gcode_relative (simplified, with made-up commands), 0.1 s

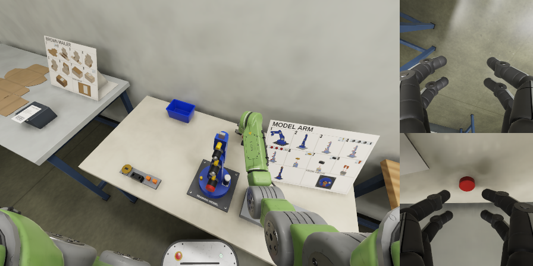R 676 -263 69, 45 -21 -87, 40 91 -1, 45, tips 18 -31 146, 18 31 147, -18 31 147, -18 -30 147. L 186 604 202, 0 -1 -100, -100 0 0, 58, tips 18 37 146, 18 -37 147, -18 -37 147, -18 37 147. Base. Head 0 52. Camera 107 1 798, 61 0 -79, -1 -100 0

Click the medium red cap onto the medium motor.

T1 G91 G1 X5.3 Y-2.4 Z-7.9 A0.2 B0.1 C0.0 S45.0
T2 G91 G1 X0.0 Y0.0 Z0.0 A0.0 B0.0 C0.0 S58.3
